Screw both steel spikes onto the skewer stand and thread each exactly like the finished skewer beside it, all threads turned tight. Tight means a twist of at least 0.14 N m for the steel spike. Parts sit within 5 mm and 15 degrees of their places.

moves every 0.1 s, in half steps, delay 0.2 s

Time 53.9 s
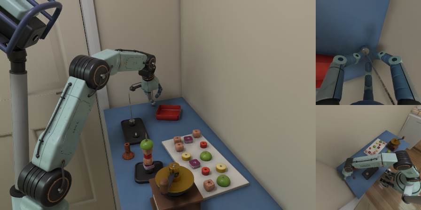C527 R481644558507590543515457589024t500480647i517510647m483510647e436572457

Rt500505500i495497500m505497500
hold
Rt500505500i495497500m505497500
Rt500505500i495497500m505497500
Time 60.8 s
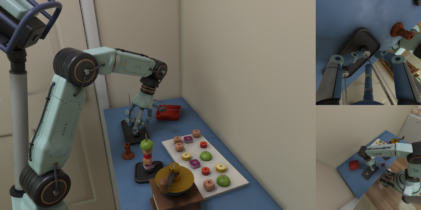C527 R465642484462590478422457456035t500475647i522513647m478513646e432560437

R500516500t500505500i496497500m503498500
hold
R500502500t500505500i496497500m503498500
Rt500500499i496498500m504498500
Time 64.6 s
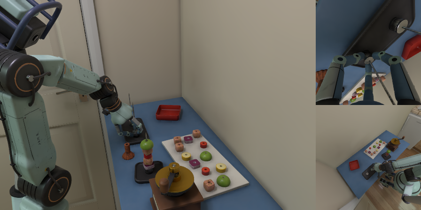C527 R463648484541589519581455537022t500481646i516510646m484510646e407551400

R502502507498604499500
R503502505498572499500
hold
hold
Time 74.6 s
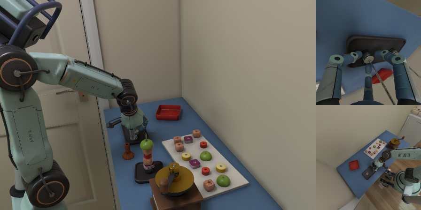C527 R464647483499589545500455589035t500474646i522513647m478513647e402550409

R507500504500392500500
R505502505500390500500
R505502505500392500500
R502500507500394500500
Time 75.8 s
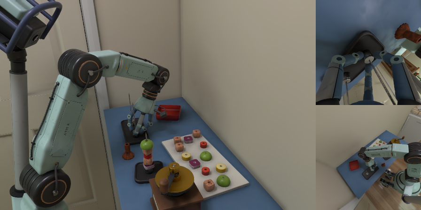C527 R465647484460589478422454456028t500479646i519511647m481511647e434562438

Rt500501500i499499500m502499499
R499502498500520500500t500504498i494497497m507496497
R500502494500562500500t500508496i489494494m512493494
R502500492500594500500t500507497i490495495m510494495
R500500492500606500500t500508497i489495495m510494495
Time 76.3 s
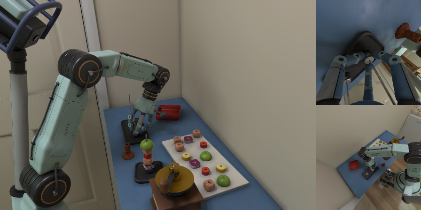C527 R465648484459589480420455461024t500481647i518510647m483510647e434562438

R498500493500608500500t500508496i488494494m512493494
R498500493500606500500t500506498i490496496m509495496
R495500495500606500500
R495500495500606500500
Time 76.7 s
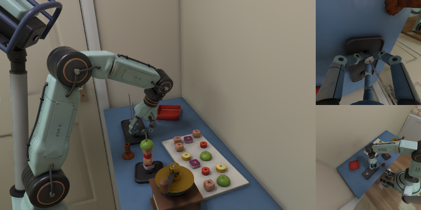C527 R465648484457589513415455526022t500482646i517509646m484509646e428557428

R495500496500606500500t500508497i488495495m509494496
R492500498500608500500t500506497i490496495m508494496
R492500500500600500500t500507496i488495494m509493495
R493500502502588501500t500508496i487495494m511493494
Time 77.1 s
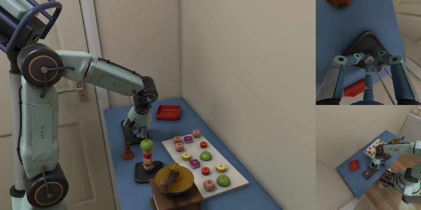C527 R465648483480589540460455580022t500481646i518509647m484510646e412551417

R496500501500580500500t500508497i489496495m510495495
R496500501499572502500m510495495
R497500503499564502500t500508497i487495494m511494495
R497500503500560500500
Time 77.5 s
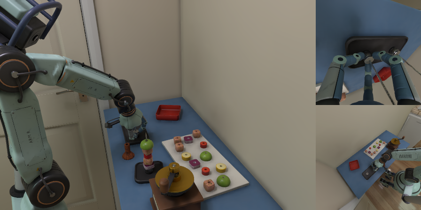C527 R464648483510589544519455587022t500481646i517509646m484509646e400550406

R499500504500558500500t500506498i490497496m508495496
R499500504502560501500
R499500504502562501500t500507497i489496495m509494495
R499500504500562500500t500509496i487495494m511494494
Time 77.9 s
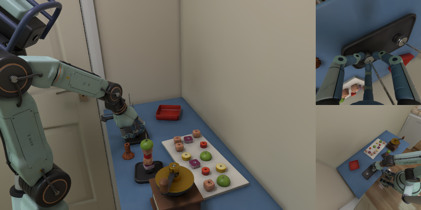C527 R464648483528589535555455570022t500481646i517509646m484509647e401551400

R501500504500570500500t500510496i486494494m512493494
R502500507501584498500
R502500509501598498500
R504500509500604500500m512494494
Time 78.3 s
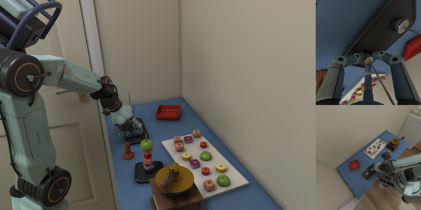C527 R463648484541589519581455537022t500481646i517509646m484509646e408551401

R504502507500594500500
R503502503501556498500
hold
hold
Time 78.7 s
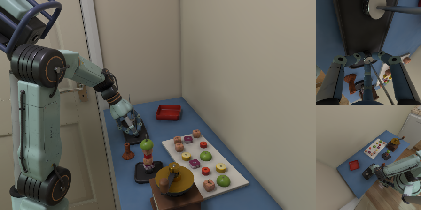C527 R463648484543589488586455476022t500481646i516509646m482508646e416552417

Rt500509496i489494494m513495494
Rt500504499i495497498m506498498
R502500499t500499500i501500500m499500500
Rt500497500i502502500m498501500
Rt500496500i503503500m496502500
Rt500496500i503502500m497502500
hold
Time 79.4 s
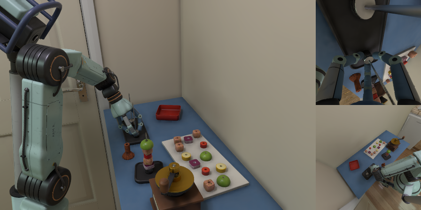C527 R464648484543589485583454468026t500479647i518510647m481508647e417552419

hold
R500500500i502501500m499502500
hold
Rm500502500
R501500498499468502500
R500498494499424502500
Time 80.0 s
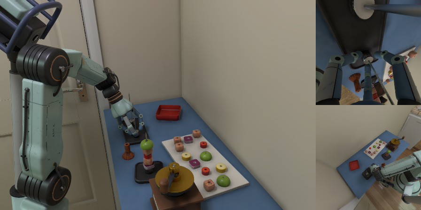C527 R464648484543589484583454468034t500475647i521513647m478511647e417552419

R499498489500402500500
R501498490500398500500
R502500494500408500500
R501500496500426500500
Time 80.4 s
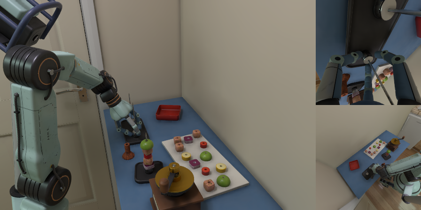C527 R464648484545589504589455508035t500475646i522513647m478512647e412551408

R503500497500434500500
R503500497500438500500
R503500497500438500500
R502500499500438500500
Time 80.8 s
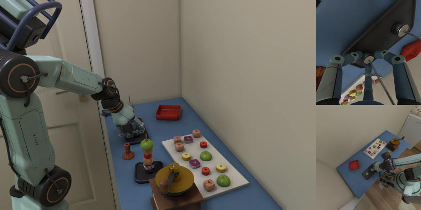C527 R464648483534589529569455557035t500475646i522513647m478512647e403551399

R504498501500440500500
R504500501500434500500
R504500501501426498500
R504500501501420498500
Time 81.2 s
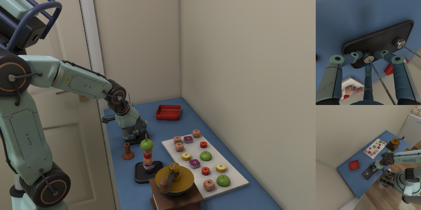C527 R464648483519589541538455581035t500475646i522513647m478512647e399550403

R506500502500410500500
R508500502500400500500
R508500502500394500500
R505500504500392500500
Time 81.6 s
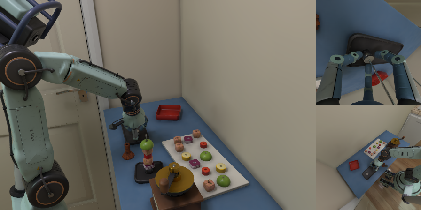C527 R464647483493589544486455588035t500475646i522513647m478512647e406550412

R505502505500392500500
R504502507500394500500
R502502507500394500500
R500500506500394500500
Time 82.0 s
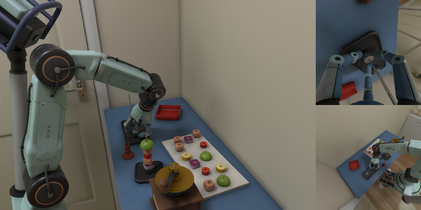C527 R465647484463589526427455551035t500475646i522513647m478512647e423554424

R498500508500394500500
R498502508500396500500t500503500i497498500m504498500
R498502506500428500500t500505500i495497500m505497500
R498502501m505497500
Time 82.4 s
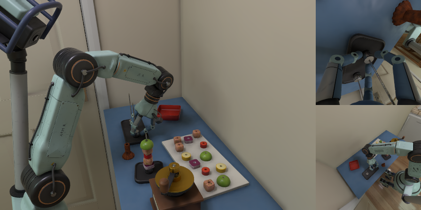C527 R465647484456589491412455483035t500475646i522513647m478512647e433560435

R499500498500496500500t500505500i495497500m505497500
Rt500505500i495497499m501500499
R500502500t500501500i498499499m503499499
R500502500500504500500t500504497i494496496m508496496
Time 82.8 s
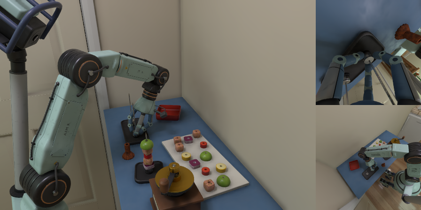C527 R465648484461589478422455456025t500480647i517510647m482510648e434562438

R501500498500536500500t500507496i490494494m512493494
R502500494500578500500i490494495
R503500490502602501500m510494496
R500500492502606501500t500507497i488495495m511493495
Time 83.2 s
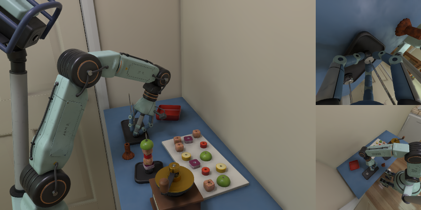C527 R465648484457589485415455472023t500481646i517509646m483510646e434562437

R500498492500606500500t500508497i487494494m512492494
R498498493500608500500t500507497i487495494m511493494
R495500495500608500500t500508497i486494494m512493494
R495500495500606500500t500507497i487495494m511493494
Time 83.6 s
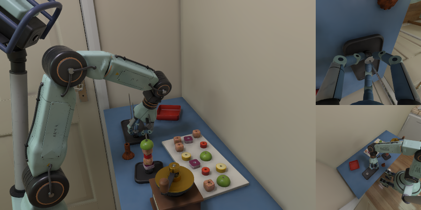C527 R465648484460589521421455541022t500482646i517509646m484509647e427556427

R495498496499606502500t500506498i489496496m509494496
R494498498499604502500i487495495m510493495
R494500500500598500500i488496495m509494496
R496500501500584500500
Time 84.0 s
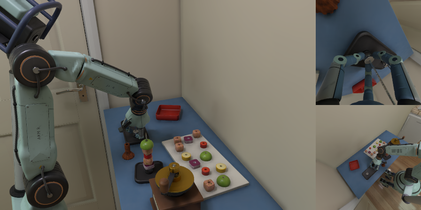C527 R464648483487589543475455586022t500481646i518509647m484509647e411551416

R498500501500576500500t500507497
R498502501500570500500t500506497
R498500501500562500500t500507497i486496494m510494495
R499500504499558502500t500508497i485495493m511493494
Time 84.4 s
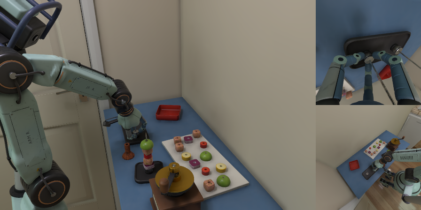C527 R464648483515589542529455584022t500481646i518509647m484509647e400550405

R499502504500560500500t500509496i484494492m513492493
R499502504500562500500
R501500504502562501500
R501500504502564501500i484495493
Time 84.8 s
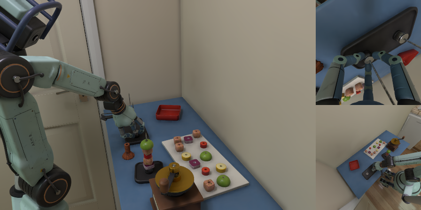C527 R464648483532589532562455564022t500481646i517509646m484509647e401551400

R501500504500574500500
R502500507500588500500
R502500507501600498500
R504502507501606498500
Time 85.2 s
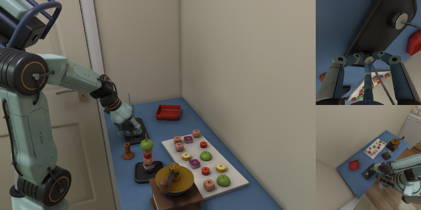C527 R463648484543590513586455525022t500481646i517509646m484508647e409551403

R505502505498582499500
R503502503498538499500
Ri486495493m515495493
hold
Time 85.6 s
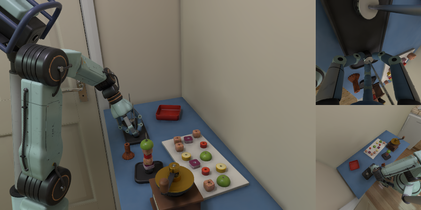C527 R464648484542589484584455470022t500481646i516509646m483508647e416552418

Ri487495494
Rt500504498i494497497m507497497
R504500499t500499500i501500500m500499500
Rt500498500i502501500m498501500
Rt500496500i503503500m497502500
Ri503503500m497502500
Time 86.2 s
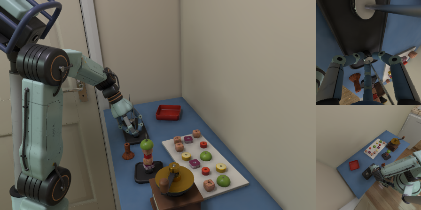C527 R464648484543589484583455469025t500479646i517509647m482508647e417552419

hold
Rt500499500
Rt500499500
hold
hold
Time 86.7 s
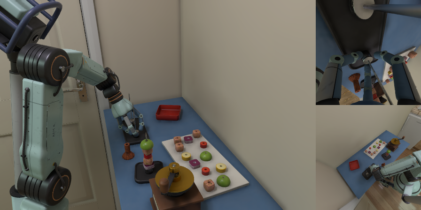C527 R464648484543589484583455469032t500475646i520512647m478510647e417552420

R499500498500472500500
R500498494500430500500
R499498489500404500500
R500498492500398500500
R502500494500408500500t500501500
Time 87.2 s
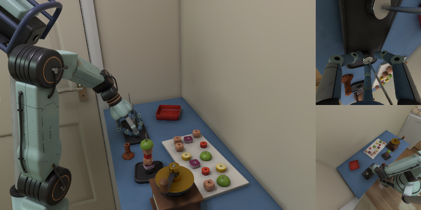C527 R464648484545589499589455498033t500475646i520512647m478510647e415552413

R504500495500424500500i501500500m499502499
R501500496499434502500
R501500498499438502500t500499501
R502500499500438500500i501500500m500501500
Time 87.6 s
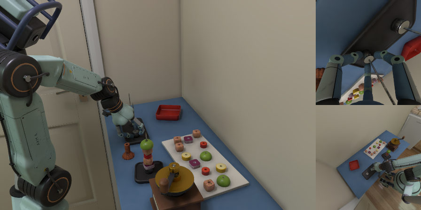C527 R464648483537589526573455552033t500476646i521512647m478511647e405551400

R505500497501440498500
R504500499500440500500
R502500501500438500500
R504500501500428500500
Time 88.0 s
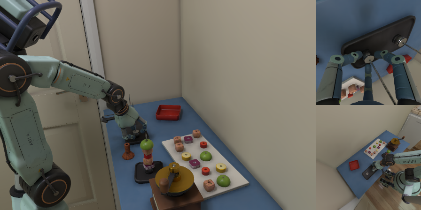C527 R464648483522589540543455578034t500475647i522512647m478512646e399550401

R506500502500418500500
R506500502501412498500
R506500502501400498500
R505500504500392500500
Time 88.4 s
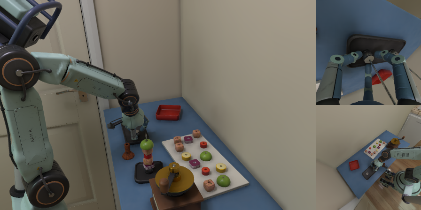C527 R465648483498589545496455589035t500475647i522512647m478512646e403550410

R507500504500392500500
R505502505500390500500
R502502507500392500500
R502502507500392500500
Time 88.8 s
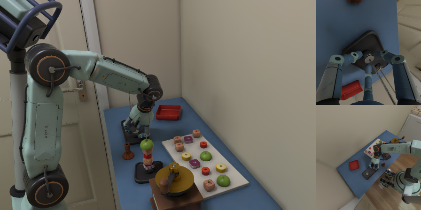C527 R465648483467589530434455560035t500475647i522512647m478512646e418553421

R502500507500392500500
R500500508500392500500
R498502508500392500500
R496502505500416500500t500505500i496498500m504498500
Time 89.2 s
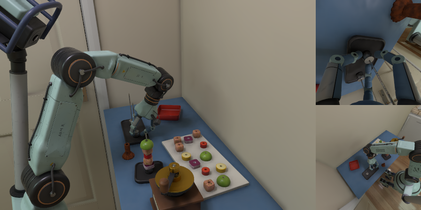C527 R465648484455589496411455492035t500475647i522512647m478512646e431559432

R497502503500460500500
R500502500500490500500t500505500i496498500m504498500
Rt500505500i495497500m504498500
Rt500505500m501500500
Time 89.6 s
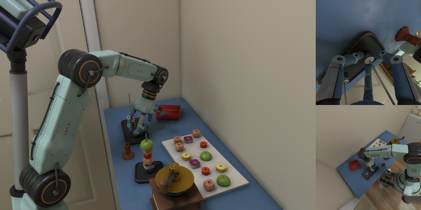C527 R465648484462589475425455452027t500479647i519511647m481511646e434562439

Rt500501499i498499499m502499499
R499500498500522500500t500505497i494496496m507496496
R499500496500560500500t500508496i489494494m512493494
R502500494500588500500t500507497i490496496m510494496
R502500492500596500500i490497496m508495496
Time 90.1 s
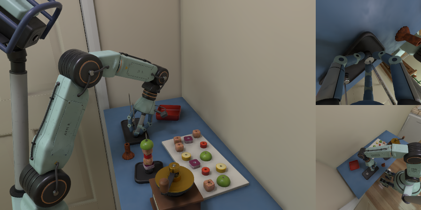C527 R465648484461589478422455456024t500481647i517509647m482511646e434562438

R500500492502596501500m509494496
R500500494502596501500i489496495
R497498495499596502500
R497498495499596502500t500507497m509493495
